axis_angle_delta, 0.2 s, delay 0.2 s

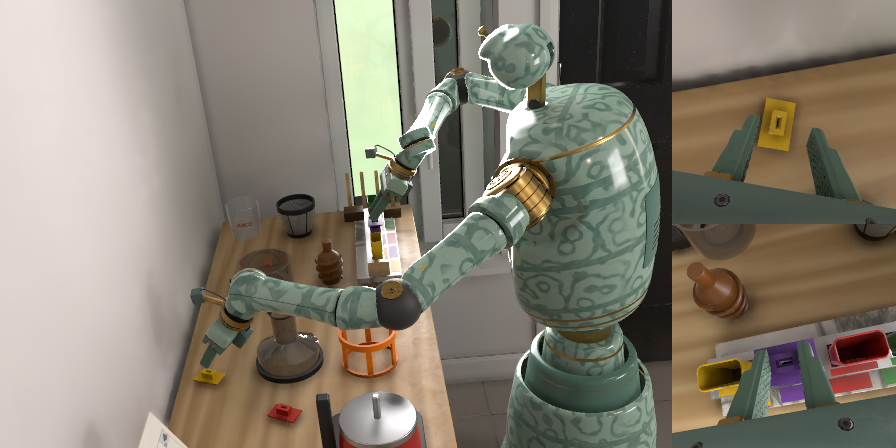R 520 -35 133, 51 23 -83, 41 -91 1, 25. L 664 518 69, 56 0 -83, -1 -100 -1, 44. Base. Camera -210 1608 1040, 40 -79 -46, -91 -40 -10

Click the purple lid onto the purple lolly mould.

right position: 0.0 0.0 -1.0; rotation: 0.55 -0.62 -0.56 0.1; gripper: 1.8
left position: 0.0 0.0 0.0
base: 0.0 0.0 0.0
